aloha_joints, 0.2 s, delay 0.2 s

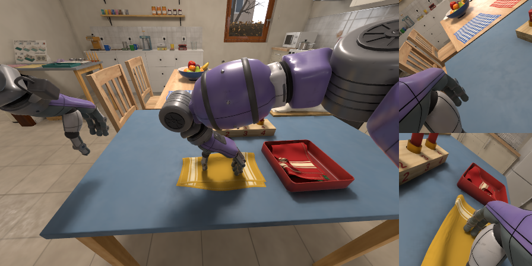R joints 149 12 -114 95 -81 106 -14, 517 -80 15, 1 -1 -100, 0 -100 1, 74, tips 15 2 125, 21 91 125, 4 92 125, -13 92 122. L joints 150 70 -90 123 77 -79 53, 524 248 123, 0 0 -100, -100 2 0, 60, tips 15 -10 124, 21 -84 126, 4 -84 125, -13 -85 121. Torso joints 201. Base. Camera 234 -4 337, 82 -4 -57, -5 -100 0
[2.611, 1.228, -1.578, 2.147, 1.338, -1.378, 0.925, 0.62, 0.015, -0.010, 0.124, 0.021, -0.084, 0.126, 0.004, -0.084, 0.125, -0.013, -0.085, 0.121, 2.603, 0.210, -1.990, 1.656, -1.411, 1.851, -0.241, 0.77, 0.015, 0.002, 0.125, 0.021, 0.091, 0.125, 0.004, 0.092, 0.125, -0.013, 0.092, 0.122, 0.201, 0.000, 0.000, 0.000]

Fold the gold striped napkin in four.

[2.611, 1.228, -1.578, 2.146, 1.338, -1.378, 0.924, 0.62, 0.015, -0.010, 0.124, 0.021, -0.084, 0.125, 0.004, -0.084, 0.126, -0.013, -0.085, 0.121, 2.600, 0.209, -1.993, 1.654, -1.412, 1.850, -0.242, 0.53, 0.015, 0.013, 0.125, 0.021, 0.077, 0.125, 0.004, 0.079, 0.125, -0.013, 0.080, 0.122, 0.201, 0.000, 0.000, 0.000]
